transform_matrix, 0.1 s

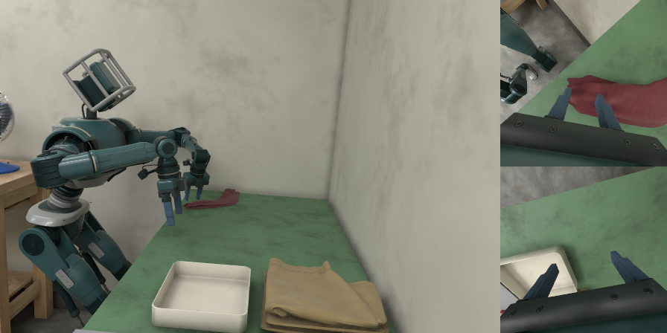R 444 -388 159, 18 1 -98, 1 100 1, 97. L 399 202 48, -17 24 -96, 82 57 -1, 45. Base. Camera 676 -1520 551, -2 98 -20, 100 3 7
right matrix: -0.985 0.009 0.175 0.444 0.010 1.000 0.006 -0.388 -0.175 0.008 -0.985 0.159; gripper: 0.097
left matrix: -0.540 0.824 -0.170 0.399 0.790 0.566 0.235 0.202 0.291 -0.007 -0.957 0.048; gripper: 0.045
base: 0.000 0.000 0.000

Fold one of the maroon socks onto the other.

left matrix: -0.543 0.824 -0.161 0.402 0.794 0.566 0.223 0.206 0.275 -0.007 -0.961 0.034
